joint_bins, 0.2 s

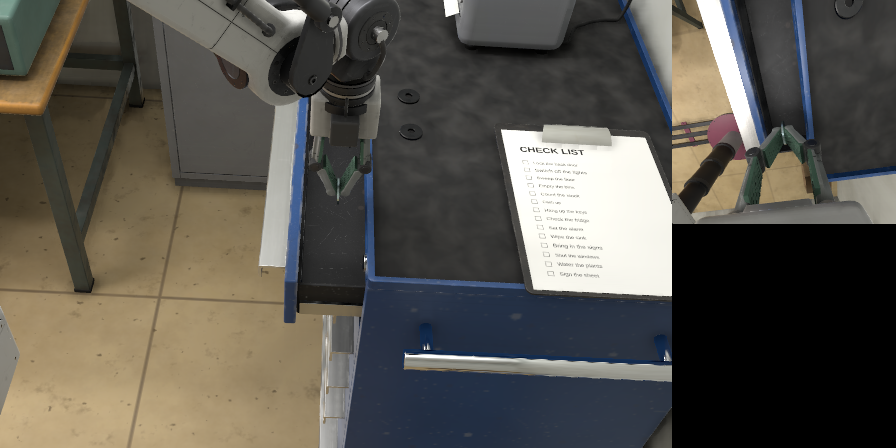R joints -39 32 136 0 90 -51, 515 388 997, 0 0 -100, 100 0 0, 2. Torso joints 390. Camera 477 -329 1708, 4 67 -74, 100 1 6

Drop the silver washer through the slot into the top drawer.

128 128 128 128 128 128 0 128
